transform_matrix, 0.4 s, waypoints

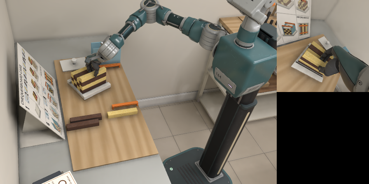R 526 -441 131, -2 1 -100, 23 -97 -1, 17, tips 15 29 125, 23 62 125, 7 61 125, -10 43 56, -22 42 51. Base. Camera 975 659 1128, -41 -61 -68, -87 48 10
matrix: 0.973 0.229 -0.018 0.526 0.229 -0.973 0.009 -0.441 -0.015 -0.013 -1.000 0.131; gripper: 0.017; thumb: 0.015 0.029 0.125; index: 0.023 0.062 0.125; middle: 0.007 0.061 0.125; ring: -0.010 0.043 0.056; little: -0.022 0.042 0.051
base: 0.000 0.000 0.000

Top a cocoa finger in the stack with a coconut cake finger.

matrix: 0.973 0.230 -0.017 0.526 0.230 -0.973 0.009 -0.442 -0.014 -0.013 -1.000 0.128; gripper: 0.014; index: 0.023 0.061 0.125; middle: 0.007 0.060 0.125
